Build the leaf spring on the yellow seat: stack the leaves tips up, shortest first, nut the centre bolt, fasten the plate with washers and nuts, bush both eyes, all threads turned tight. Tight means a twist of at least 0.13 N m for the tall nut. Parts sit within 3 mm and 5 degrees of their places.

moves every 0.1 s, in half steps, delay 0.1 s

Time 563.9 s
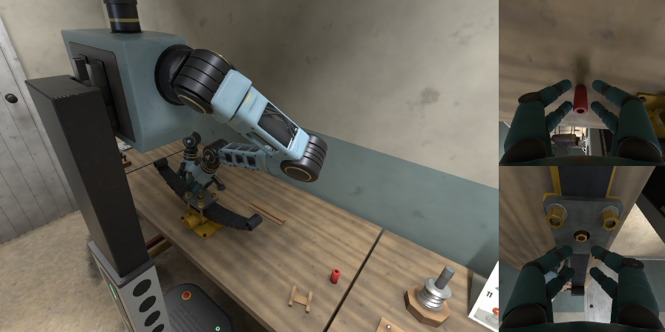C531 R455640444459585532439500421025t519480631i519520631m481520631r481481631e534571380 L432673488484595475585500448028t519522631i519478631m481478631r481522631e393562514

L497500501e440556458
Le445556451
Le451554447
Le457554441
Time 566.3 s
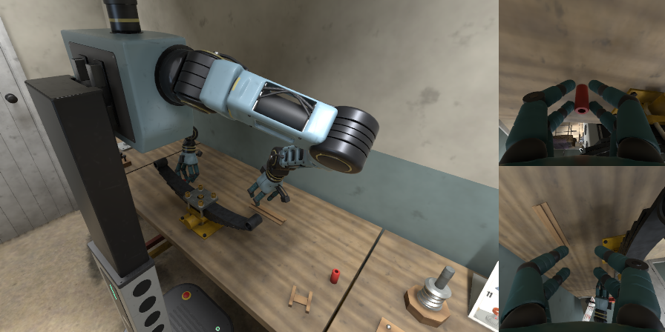C531 R517639429476591534418499443036t519474631i519526631m481526631r481474631e542545350 L432665493492596472587493451017t519517631i519483631m481482632r481519632e370586484

R620520423495516496500 L491460544487480457500m500503499r500497499
R616522415495516496500 L489460545485478457500
R612526410495516496500 L489458545486478455500
R607528406495516496500 L488456547486480455500m500503499r500496499
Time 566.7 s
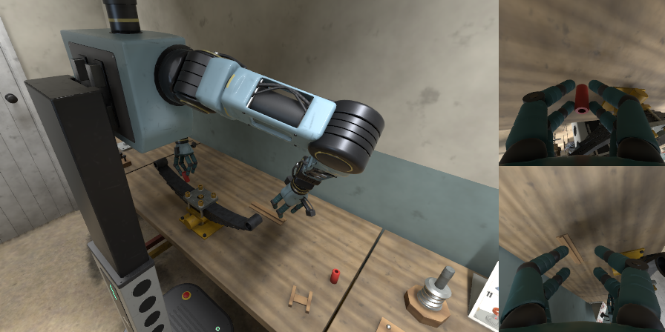C531 R536643417480592534413499451036t519474631i519526631m481526631r481474631e539541343 L431659500517593466588471462017t519517631i519483631m481482632r481518632e360581484

R600532399493516495500 L486454546486480455500
R594534395493518495500 L482454547486482455500m500504498r500496498
R587540390493518495500 L479452542486482455500
R581544388493518495500 L476450538484484454500r500496498
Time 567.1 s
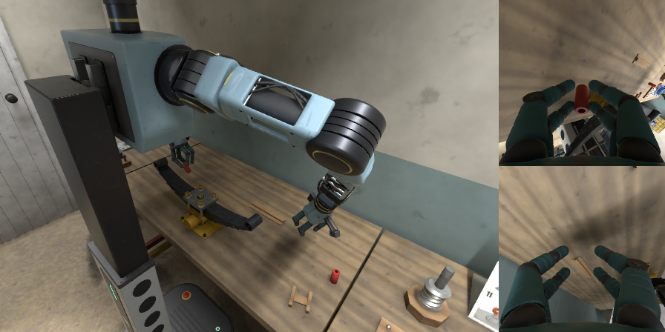C531 R552648401484593533409499459036t519474631i519526631m481526631r481474631e537539340 L430651507542583463581447475017t519517631i519483631m481482631r481518631e353577483

R575552386493518495500 L474446533484484454500e479498469
R571558387493518495500 L467444527485484452500
R566564394493518495500 L462440517487484453500m500505499
R561566405492516497500e506546532 L452436505487486453500r500495499
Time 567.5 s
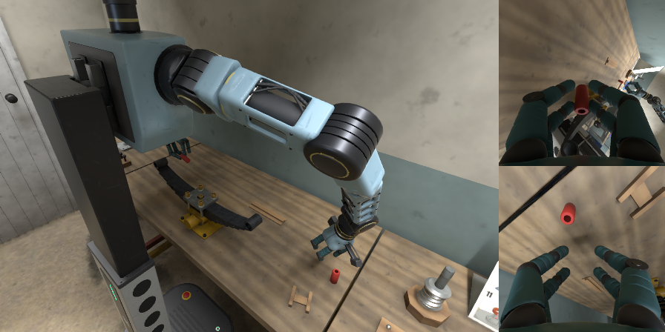C531 R565657384489594531405499468036t519474631i519526631m481526631r481474631e537541339 L426642513564566461567427487017t519517631i519483631m481482631r481518631e348576479

R550558424494514498500 L441430482489484452500
R535546447495510496500 L428428458493482453500
R519528469497506497500 L419432429500476458500e457486360
L414442407504472465500e465478331
